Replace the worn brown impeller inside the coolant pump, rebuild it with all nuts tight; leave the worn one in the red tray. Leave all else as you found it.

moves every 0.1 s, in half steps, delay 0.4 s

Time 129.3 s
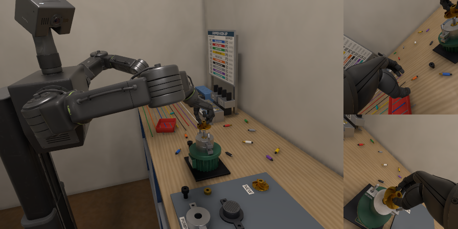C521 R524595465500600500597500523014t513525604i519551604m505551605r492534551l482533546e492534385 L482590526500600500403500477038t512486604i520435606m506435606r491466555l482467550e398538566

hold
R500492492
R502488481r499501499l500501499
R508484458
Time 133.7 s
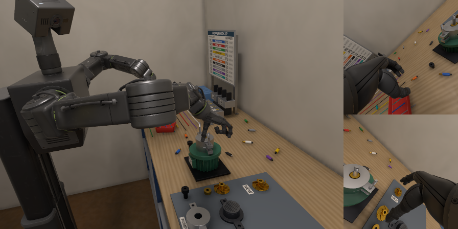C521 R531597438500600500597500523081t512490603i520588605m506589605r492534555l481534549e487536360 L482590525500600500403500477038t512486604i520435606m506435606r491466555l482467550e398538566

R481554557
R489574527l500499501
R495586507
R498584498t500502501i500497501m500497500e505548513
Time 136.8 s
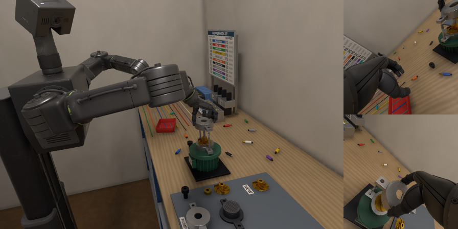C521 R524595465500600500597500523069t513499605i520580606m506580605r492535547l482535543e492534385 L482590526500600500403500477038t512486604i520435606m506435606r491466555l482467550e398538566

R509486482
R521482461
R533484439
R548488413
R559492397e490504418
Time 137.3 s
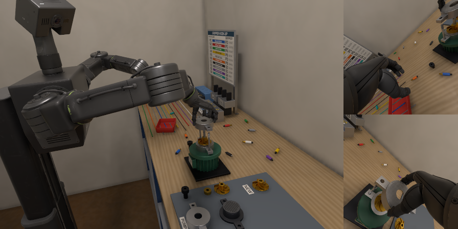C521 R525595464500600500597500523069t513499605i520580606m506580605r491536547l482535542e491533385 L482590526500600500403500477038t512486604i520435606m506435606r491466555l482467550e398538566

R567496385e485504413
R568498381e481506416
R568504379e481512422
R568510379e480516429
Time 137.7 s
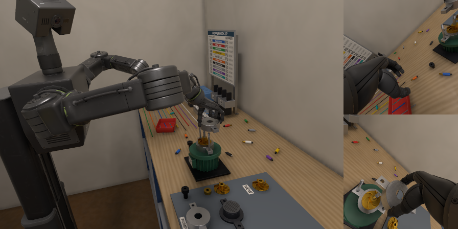C521 R532593452500600500597500523069t513499605i520580606m506580605r491536547l482535542e490534374 L482590526500600500403500477038t512486604i520435606m506435606r491466555l482467550e398538566

R568522381e479520435
R567534385e481528445
R562554392e486534458
R556568401e490540469
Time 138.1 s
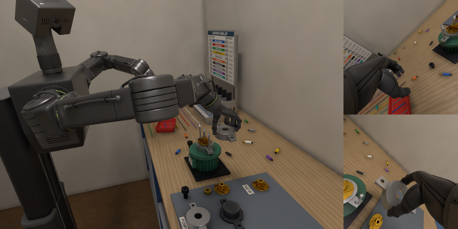C521 R542594435500600500597500523069t513499605i520580606m506580605r491536547l482535542e488534363 L482590525500600500403500477038t512486604i520435606m506435606r491466555l482467550e398538566

R548586413e497544484
R542600424e501552494
R533614439e505558507
R527622450e510562518
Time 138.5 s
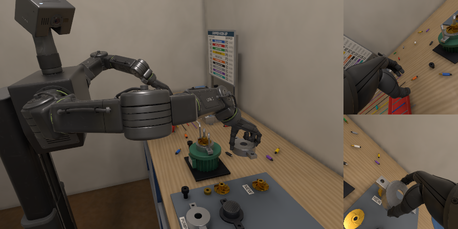C521 R554602415499600500597501523069t513499605i520580606m506580605r491536547l482535542e484540352 L482590525500600500403500477038t512486604i520435606m506435606r491466555l482467550e398538566

R519622464
R511618475
R506600487
R499578494
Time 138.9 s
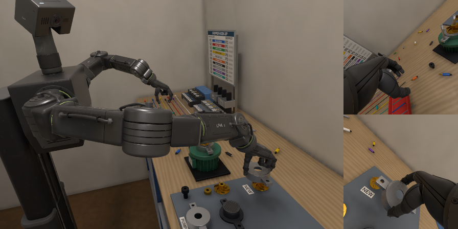C521 R560620403499600500597501523069t513499605i520580606m506580605r491536547l482535542e484549352 L482590525500600500403500477038t512486604i520435606m506435606r491466555l482467550e398538566

R498552500
R496532501
hold
R496504501t500529499
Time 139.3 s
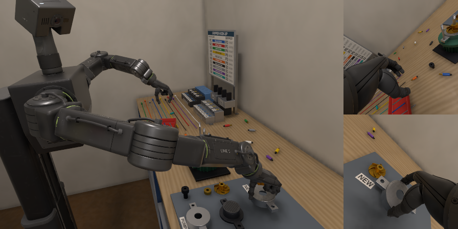C521 R562636400499600500597501523069t513499605i520580606m506580605r491536547l482535542e485556355 L482590525500600500403500477038t512486604i520435606m506435606r491466555l482467550e398538566

hold
hold
Rt500521500i500489501m500490500
R496494501t500507501i500496501m500496500
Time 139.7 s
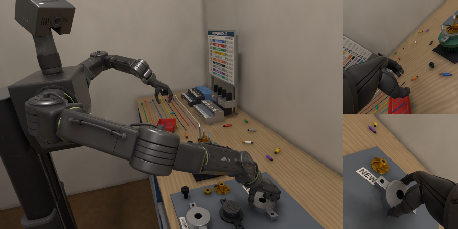C521 R562642400500600500597500523069t512499605i520580606m506580605r491536547l482535542e485561357 L482590525500600500403500477038t512486604i520435606m506435606r491466555l482467550e398538566

R496486501t500499500i500501500m500501500
R496472501t500499500i500501500m500501500
R496446501t500499500i500502500m500502500e500464488
R493420505t500499500i500502500m500502500
R487396517t500495499i500505499m500506500r500499501l500500501
R480380531t501502500i500499500m500497500r500498509l501498508
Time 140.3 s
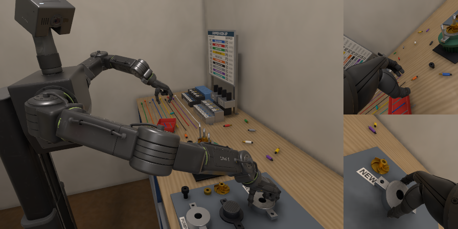C521 R562641400500600500597500523072t512497605i520582606m505582605r491536547l482535542e485561357 L482590525500600500403500477038t512486604i520435606m506435606r491466555l482467550e398538566

R470374545t501509500i500492500m500490500
R461374559t501513500i500489500m500488500e496438493
R451384573t500512500i500490500m500488500e501440506
R443394585t500512500i500490500m500488500
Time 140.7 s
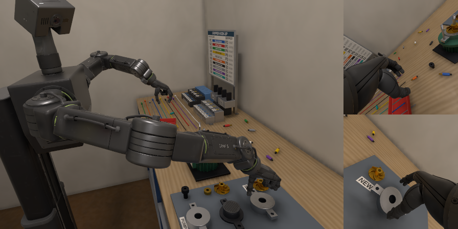C521 R562628402500600500597500523079t512494604i520586605m506586605r491535548l481535543e485554354 L482590525500600500403500477038t512486604i520435606m506435606r491466555l482467550e398538566

R438412598t500507500i500490500m500489500
R431426607t500504500i500490500m500495500
R427444614t500503500i500495500m500497500e519466557
R426456619t500503500i500497500e521470567
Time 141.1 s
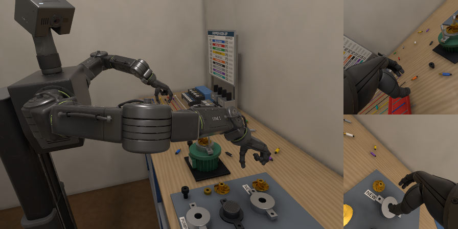C521 R556609411501600500597499523051t513508604i520573606m505571606r491534556l482533550e484544351 L482590525500600500403500477038t512486604i520435606m506435606r491466555l482467550e398538566

R424470621t500501500i500498500m500498500e524478579
R422480621t500506499i500496499m500496499r500500499l500500499e521482584
R422490621t500501500i500499500m500499500r501500500e521490594
R424496619t500501500i500501500m500501500e517496597
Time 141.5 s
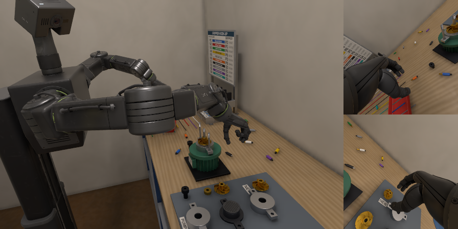C521 R544596431500600500597500522035t513515605i520562606m505562605r491534556l482533550e487536360 L482590525500600500403500477038t512486604i520435606m506435606r491466555l482467550e398538566

R429508608e513500595
R440524589l500500501
R459548559
R478568531r499500500
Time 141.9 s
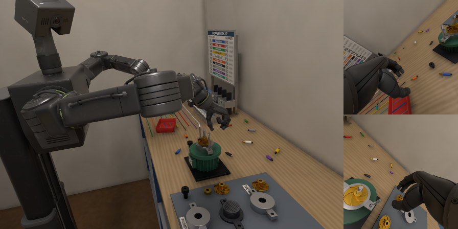C521 R534594449500600500597500523030t513518604i520560605m505560605r492534555l482533550e490534370 L482590526500600500403500477038t512486604i520435606m506435606r491466555l482467550e398538566

R492580510
R496580501t500502500i500496500m500497500
R497564496t500505500i500494500m500495500e502532512
R497546496i500494500m500495500e501522506
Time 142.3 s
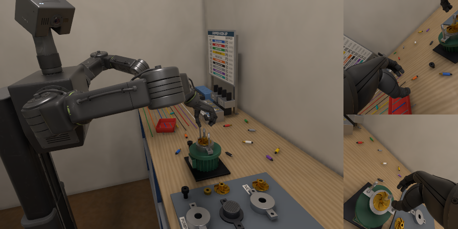C521 R525600464500600499597500523032t513517604i520561606m505562605r492534556l482533550e492537385 L482590526500600500403500477038t512486604i520435606m506435606r491466555l482467550e398538566

R498524498t500504500i500494500m500495500
R498510498t500504500i500494500m500495500
Rt500504500i500494500m500495500
Rt500504500i500495500m500495500
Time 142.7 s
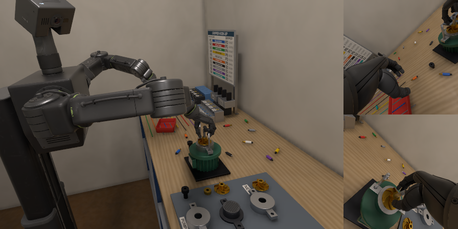C521 R524612465500600500597500523023t513521604i520556606m505557605r491534556l482533551e493543387 L482590526500600500403500477038t512486604i520435606m506435606r491466555l482467550e398538566

Rt500501500i500498499m500499500
Rt500506498i499496498m500497498r500500499l500500499
Rt501512496i499494497m500495497r500500497l501500498
Rt501516495i499492497m499493497
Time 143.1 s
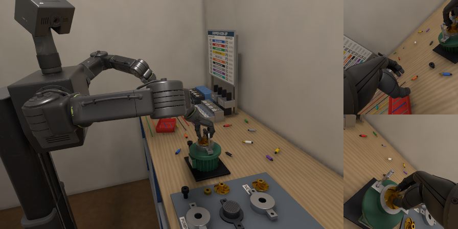C521 R524613465500600500597500523016t513523605i520551606m505553606r491534556l482533551e493544388 L482590526500600500403500477038t512486604i520435606m506435606r491466555l482467550e398538566

R499494496m499494498l501500498
R499488496r500500498l501500498
R499478496r500500498
R498464498r500500498l500500498
R497444496
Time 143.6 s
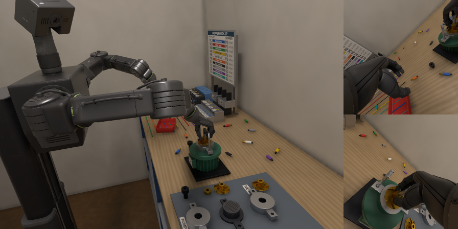C521 R524613465500600500597500523014t513525604i520550605m505551605r491534553l482533549e493544388 L482590526500600500403500477038t512486604i520435606m506435606r491466555l482467550e398538566

R497428496r500500498l500500498
R497422496e495456495
R500424498i498492498r500501498l500501498
R500438498
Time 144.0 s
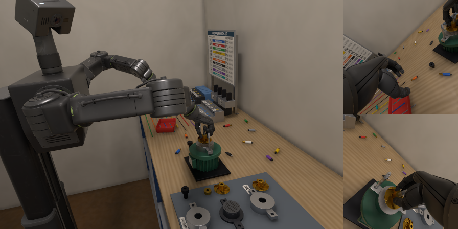C521 R524609465500600500597500523013t513525604i521550605m505551605r492533551l482533546e493542387 L482590526500600500403500477038t512486604i520435606m506435606r491466555l482467550e398538566

R498456498
R497476496
R497488496i498491497r500501499l500501499
hold
